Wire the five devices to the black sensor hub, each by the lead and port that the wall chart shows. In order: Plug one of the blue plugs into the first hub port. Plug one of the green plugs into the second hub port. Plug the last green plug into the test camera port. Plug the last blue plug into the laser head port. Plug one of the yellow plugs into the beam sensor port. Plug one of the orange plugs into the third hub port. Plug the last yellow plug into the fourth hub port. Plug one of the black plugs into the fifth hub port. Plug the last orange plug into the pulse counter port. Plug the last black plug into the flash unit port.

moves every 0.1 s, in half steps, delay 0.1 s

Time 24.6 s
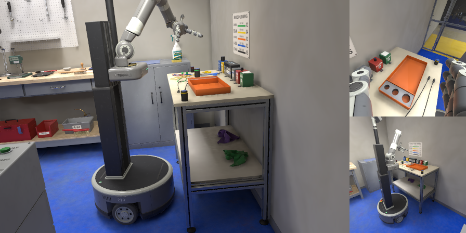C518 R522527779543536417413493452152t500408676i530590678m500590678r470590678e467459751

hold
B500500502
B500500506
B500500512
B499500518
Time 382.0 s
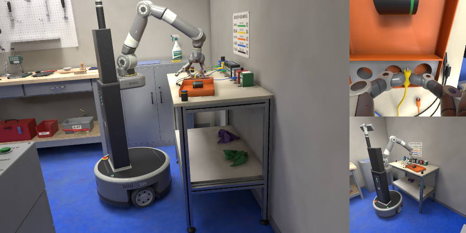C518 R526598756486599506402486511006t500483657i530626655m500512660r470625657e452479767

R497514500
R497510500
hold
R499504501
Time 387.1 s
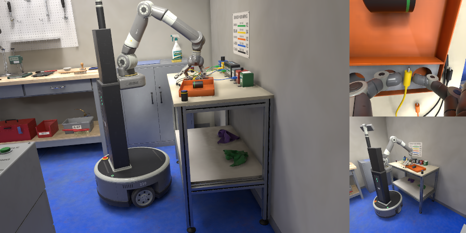C518 R525601756486599506402485511021t500476657i530625657m500520660r470623659e453479767

R500492500
R500482500
R501470501t500502500r500503497
R507460505500490500500t500503499
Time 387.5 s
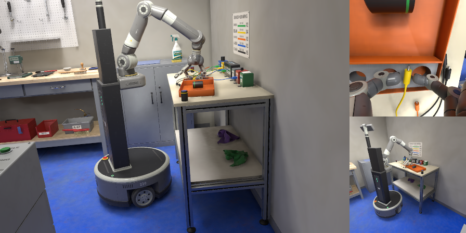C518 R525599756486599506402485511022t500475659i530625657m500520660r470623659e452479767

R518452513499464499500
R526458522499440499500
R530476527499422499500t500501500
R533492527499412499500e513508496
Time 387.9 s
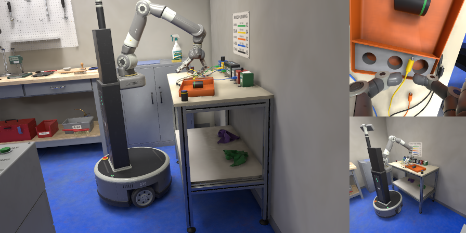C518 R528590759486599502402486485019t500477658i530625657m500520660r470623659e450478770

R533498527500410497500
R530500527500410497500
R527500529500410497500
R528500531500408497500
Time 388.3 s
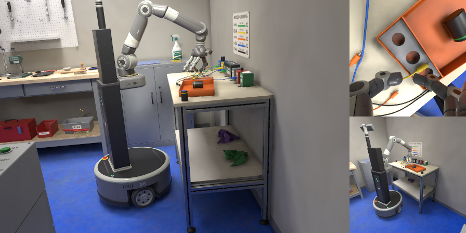C518 R535589765489599493434487426019t500478658i530625657m500520660r470623659e453479770

R527500529501408499500
R526498528501410499500e502502490
R524500529501410499500e498502486
R524500529503410497500e499502487
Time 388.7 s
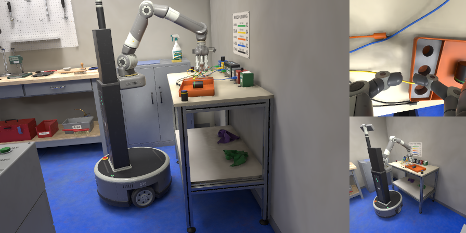C518 R542589771497599488500488401019t500478658i530625657m500520660r470622659e454479769

R524500529503410497500e499502487
R521500529501408499500e503506483
R520502528503408500500
R522504526503412500500
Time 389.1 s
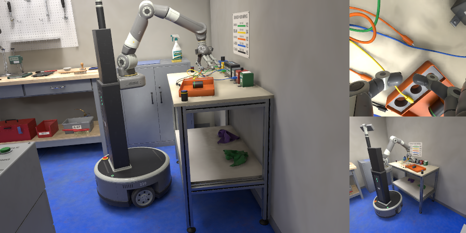C518 R547589778506599491565489425019t500478658i530625657m500520660r470622659e454480766

R522506526503418500500
R520510525501426501500
R523518522501436501500e528526474
R526526519501450501500e532530473
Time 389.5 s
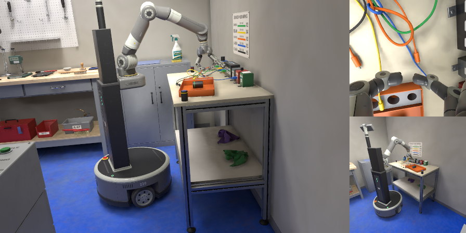C518 R552590784509600497597491480019t500478658i530625657m500520660r470623659e458484762

R524528511501472499500
R518526508
R511520503500500500500
R507512499
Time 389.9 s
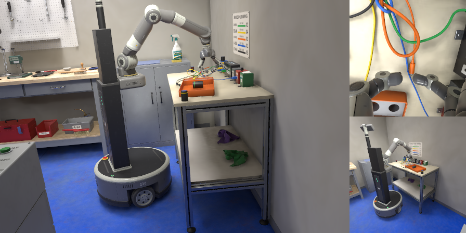C518 R557596787509600500600491504019t500478658i530625657m500520660r470622659e464489758

R503506500
hold
hold
hold
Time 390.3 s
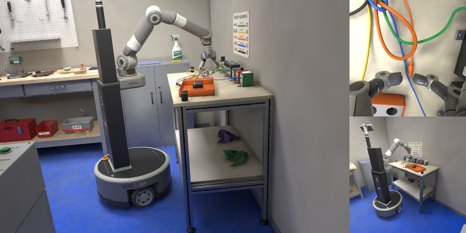C518 R558598788509600500600491504019t500478658i530625657m500520660r470622659e466490758

Ri500494505r500498502
Ri500493506r500497503
Ri500493506
Ri500493505r500497502
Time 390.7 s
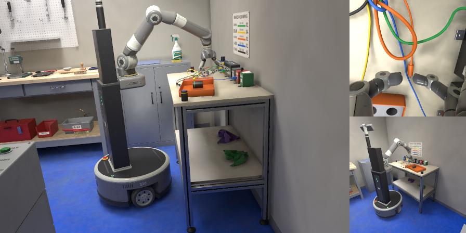C518 R558598787509600500600491504019t500478658i530619662m500520660r470620661e466490758

Ri500496503r500497502
Ri500497502r500496503
Ri500499501r500496503
hold
hold
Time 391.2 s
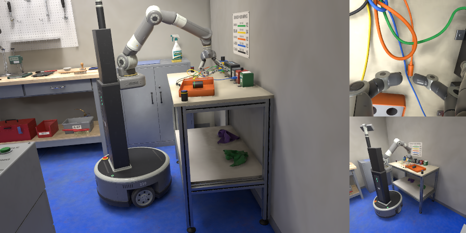C518 R558598787509600500600491504019t500478658i530614666m500520660r470615665e466490758

R506506500i500499500
R511512500
R514518501
R513520499
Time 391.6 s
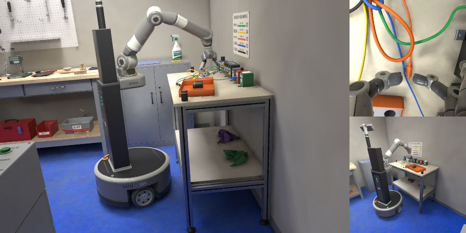C518 R559600788509600500600491504019t500478658i530612666m500520660r470614666e467492758

R508518500
R506516500
R503510500
R501506501
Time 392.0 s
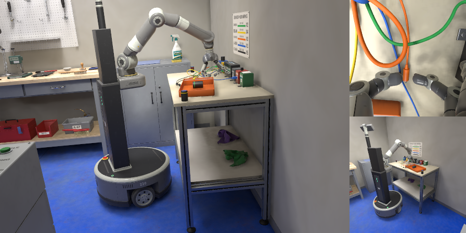C518 R561604788509600500600491504019t500478658i530613666m500520660r470614666e470494758

R500508500
R500512500
R500514500
R500514500
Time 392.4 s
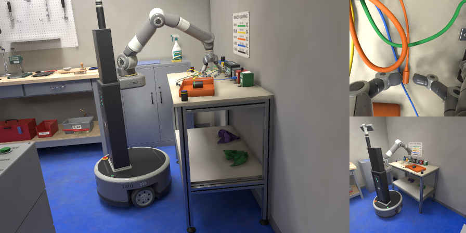C518 R561606788509600500600491504019t500478658i530613666m500520660r470614666e471495758

R500512500
R500508500
R500506500
R500506500
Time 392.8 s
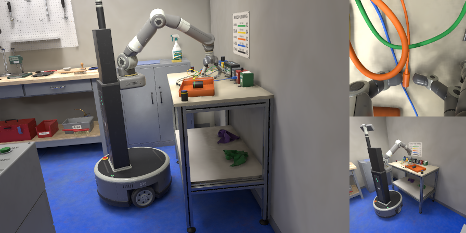C518 R561608788509600500600491504019t500478658i530613666m500520660r470614666e472496758

hold
R500504500
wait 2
Rt500504501i500512491m500495500r500511491
hold
Rm500495500
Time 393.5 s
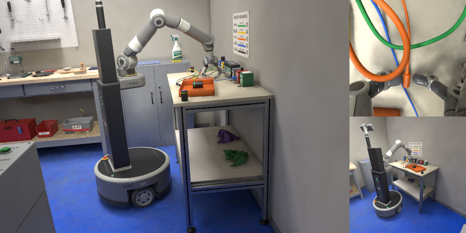C518 R561608788509600500600491504016t500479657i530616664m500519660r470616664e472496758

Rt500503501m500495500
Rm500500499
Rt500505498i500503497m500489494r500498502
Rt500512493i500499500m500478486r500493506
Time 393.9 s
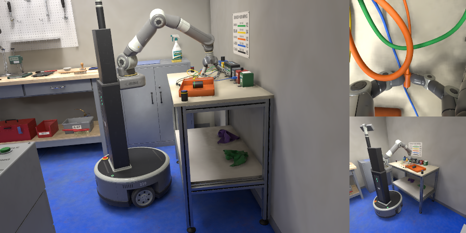C518 R561608788508600500600492504009t500483657i530620661m500515661r470624657e472496758

Rt500511494i500496503m500480488
Ri500492506m500480489r500492506
Rt500512494i500492506m500479488r500492506
Rt500512493i500492505m500478487r500492506
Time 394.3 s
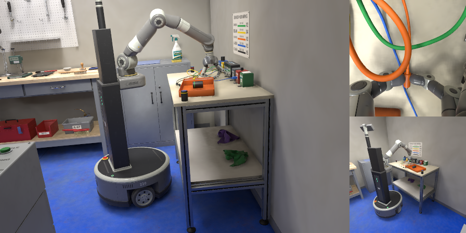C518 R561608788509600500600491504007t500483657i530616664m500513660r470617663e472496758

Rt500513492i500492505m500477486r500492505
R500502500t500514492i500492505m500476485
R499498499i500493504r500496502
R496494498t500515491i500495503m500475484r500494503
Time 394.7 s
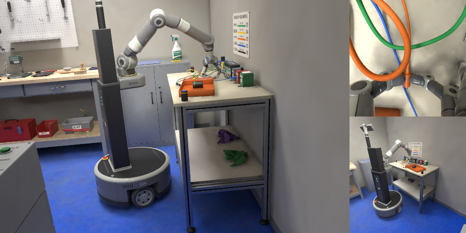C518 R561608788509600500600491504006t500483657i530606670m500513660r470607670e472496758

R493492498t500516491i500496502m500474483r500494503
R492492500
R493494501t500517489i500497501m500472481r500496502
R494496500
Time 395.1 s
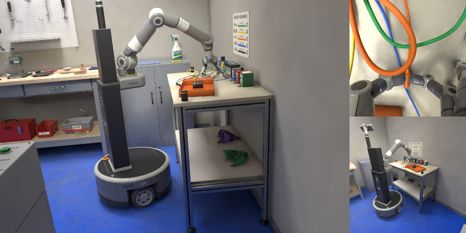C518 R560607788509600500600491504006t500484658i530601673m500513661r470601673e470494758

Rt500518488i500498501m500471479r500497502
hold
Rt500519488i500498501m500470478r500497501
hold
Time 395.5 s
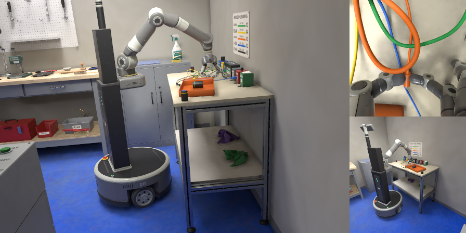C518 R559607787509600500600491504006t500484658i530598675m500513661r470597675e470494758

Ri500514492m500469477r500515491
Ri500517490r500518490
Ri500517489r500517489
Rt500519487i500515489r500515489
Ri500511491r500512491
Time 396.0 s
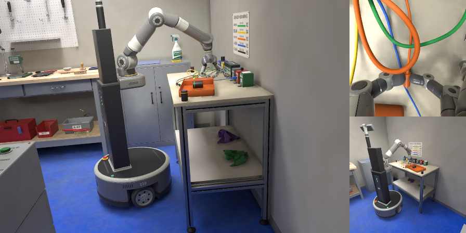C518 R559607787509600500600491504006t500484658i530613666m500513661r470613666e470494758

Ri500508493
Ri500505496r500505496
hold
hold
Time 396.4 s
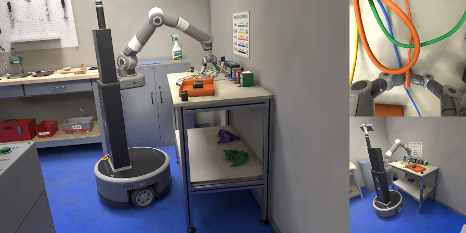C518 R559607787509600500600491504006t500484658i530626656m500513661r470626656e470494758

hold
R499490499
R499478499500500497500
R499470499502502487500
R500470500501502477500
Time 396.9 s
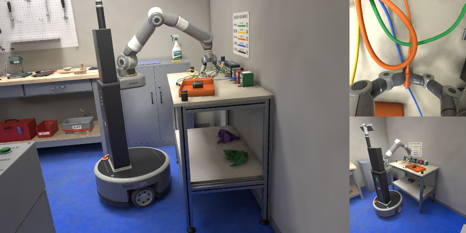C518 R559604787510600500599490504006t500484658i530626656m500513661r470627655e468492758

R503474497500502470500e450464499
R507482502501500466500
R510490502501496466500
R513494505501490466500
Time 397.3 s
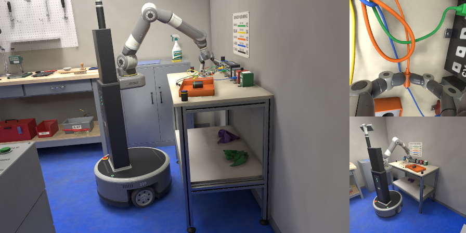C518 R560599787531595501595469502006t500484658i530626656m500513661r470627655e458485758

R515496508503476468500
R518496508502462473500
R520500506501454483500
R522502509500450492500
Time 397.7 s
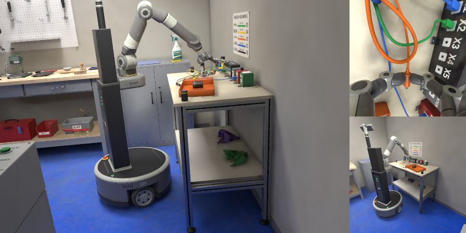C518 R564597789551585510584448518006t500484658i530626656m500513661r470627655e452482757

R524500511500446497500
R522500509500446500500
R521500511501448499500e528596406
R521502514501450499500e533594426
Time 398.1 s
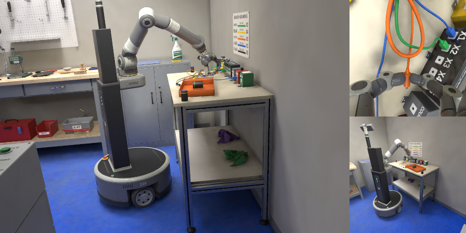C518 R569597792546584529568446549006t500484658i530626656m500513661r470627655e456496735

R519502512500452500500e537586449
R519504515500450500500e542580469
R518504516501450499500
R516504518501452499500
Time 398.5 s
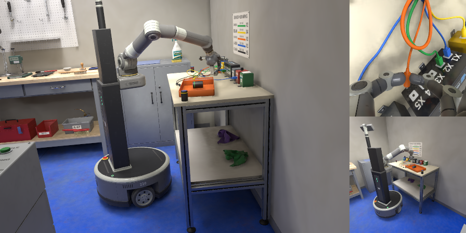C518 R573598795532584544544446572006t500484658i530626656m500513661r470627655e464515723

R515504519500450500500
R516504526500450500500
R515506540500452500500
R516506550499458501500
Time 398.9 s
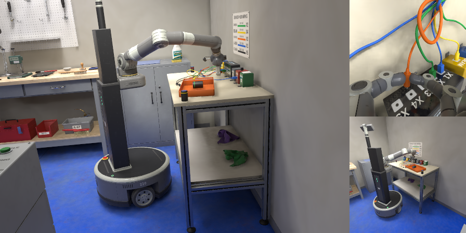C518 R576599800514583554513445582006t500484658i530626656m500513661r470627655e476528726

R522506548499476501500
R527504535
R522502518
R515500508
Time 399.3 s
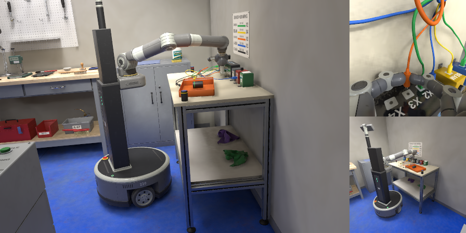C518 R580600810502584555497445584006t500484658i530626656m500513661r470627655e487533738

R508500503
R503500500
hold
hold
